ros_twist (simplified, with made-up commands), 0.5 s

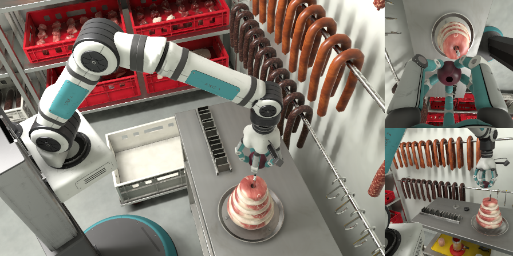R 486 -397 269, 0 2 -100, -27 96 2, 46, tips 0 -31 146, 29 -9 146, 19 25 146, -18 26 146, -28 -9 145. Base. Camera -6 -801 1163, 36 53 -77, 79 -61 -6

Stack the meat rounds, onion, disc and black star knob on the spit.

twist: {linear: {x: -0.055, y: -0.042, z: 0.003}, angular: {x: -0.03, y: -0.01, z: -0.08}}
gripper: {position: 0.031}
thumb: {thumb_x: 0.000, thumb_y: 0.000, thumb_z: 0.000}
index: {index_x: 0.000, index_y: 0.000, index_z: 0.000}
middle: {middle_x: 0.000, middle_y: 0.000, middle_z: 0.000}
ring: {ring_x: 0.000, ring_y: 0.000, ring_z: 0.000}
little: {little_x: 0.000, little_y: 0.000, little_z: 0.000}
cmd_vel: {linear: {x: 0.000, y: 0.000}, angular: {z: 0.000}}
